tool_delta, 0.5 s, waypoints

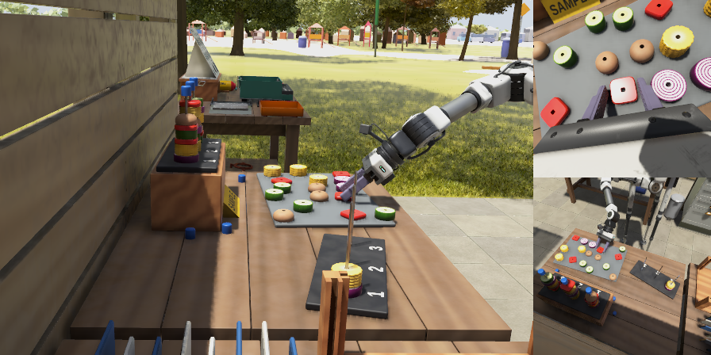R 203 375 1283, -70 70 8, 11 0 99, 53. Base. Camera 403, 1 26 97, 100 -3 0

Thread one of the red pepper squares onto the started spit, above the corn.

R500500500499500501485 B500500500
